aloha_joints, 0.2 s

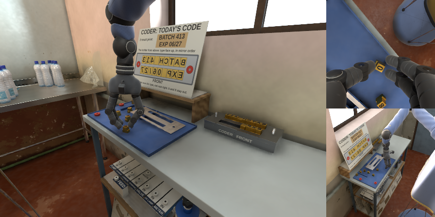R joints 106 30 -114 128 -69 7 43, 543 -89 53, -11 0 -99, -79 61 9, 18, tips 0 -21 177, 15 19 178, -15 20 179. Torso joints 637. Base. Camera 313 -606 320, 58 73 -36, 78 -63 -2
[1.845, 0.524, -1.995, 2.228, -1.198, 0.125, 0.743, 0.12, 0.000, -0.021, 0.177, 0.015, 0.019, 0.178, -0.015, 0.020, 0.179, 0.637, 0.000, 0.000, 0.000]

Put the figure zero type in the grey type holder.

[1.828, 0.529, -2.000, 2.223, -1.187, 0.108, 0.738, 0.12, 0.000, -0.021, 0.177, 0.015, 0.019, 0.178, -0.015, 0.020, 0.179, 0.638, 0.000, 0.000, 0.000]
